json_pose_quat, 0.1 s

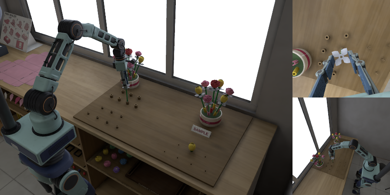R 614 -12 174, 5 -9 -100, -85 -53 0, 44. Base. Camera -507 -971 1152, 65 47 -60, 56 -83 -3
{"arm": {"position": [0.614, -0.012, 0.174], "rotation": [0.026, 0.875, -0.482, 0.042], "gripper": 0.044}, "base": [0.000, 0.000, 0.000]}

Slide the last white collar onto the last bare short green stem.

{"arm": {"position": [0.614, -0.012, 0.169], "gripper": 0.040}}
